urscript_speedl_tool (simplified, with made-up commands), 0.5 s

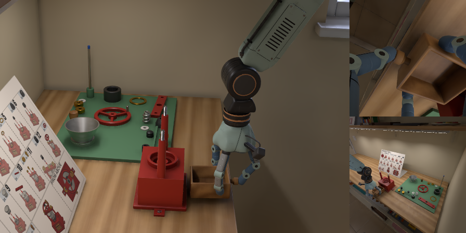R 157 646 1009, 0 100 0, -100 0 2, 70, tips 0 -25 146, 45 26 147, -46 26 147. Base. Camera 692, 2 44 90, 100 -4 0

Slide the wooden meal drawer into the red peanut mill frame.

speedl(in_tool([0.001, 0.054, 0.003, 0.00, 0.00, 0.03]), a=5)
rq_move(156)
set_thumb([0.000, 0.000, 0.000])
set_index([0.000, 0.000, 0.000])
set_middle([0.000, 0.000, 0.000])
set_base([0.000, 0.000, 0.000])
